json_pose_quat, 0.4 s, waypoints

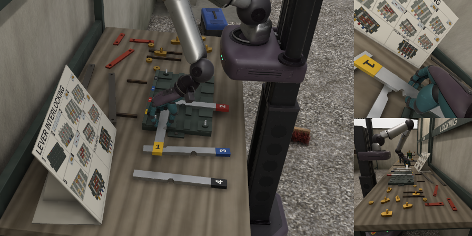R 350 242 89, 0 0 -100, 100 -8 0, 24, tips 15 27 124, 24 66 125, 6 67 125, -10 42 56, -22 42 51. Base. Camera 331 1357 951, -2 -80 -60, -100 -1 5
{"arm": {"position": [0.350, 0.242, 0.089], "rotation": [0.000, 0.736, 0.677, 0.001], "gripper": 0.024, "thumb": [0.015, 0.027, 0.124], "index": [0.024, 0.066, 0.125], "middle": [0.006, 0.067, 0.125], "ring": [-0.010, 0.042, 0.056], "little": [-0.022, 0.042, 0.051]}, "base": [0.000, 0.000, 0.000]}

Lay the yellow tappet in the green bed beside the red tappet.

{"arm": {"position": [0.331, 0.195, 0.093], "rotation": [0.001, 0.504, 0.864, -0.001], "gripper": 0.010, "thumb": [0.018, 0.054, 0.114], "index": [0.021, 0.053, 0.121], "middle": [0.006, 0.054, 0.120], "ring": [-0.011, 0.042, 0.057], "little": [-0.021, 0.042, 0.051]}}
